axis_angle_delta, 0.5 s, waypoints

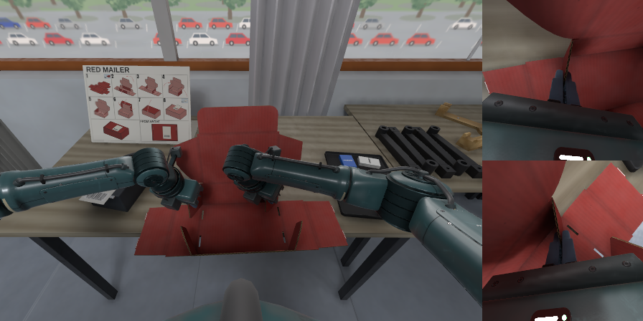R 496 -79 56, 26 -39 -88, -57 -80 19, 2. L 480 135 57, 31 -20 -93, -30 -95 11, 2. Base. Head 0 41. Camera 113 0 535, 75 0 -66, 0 -100 0

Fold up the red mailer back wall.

right position: -0.9 -3.0 0.4; rotation: 0.32 0.04 0.95 34.9; gripper: 0.0
left position: 0.0 -3.4 -0.1; rotation: 0.30 -0.03 0.95 33.6; gripper: 0.0
base: 0.0 0.0 0.0
head: -0.1 0.0
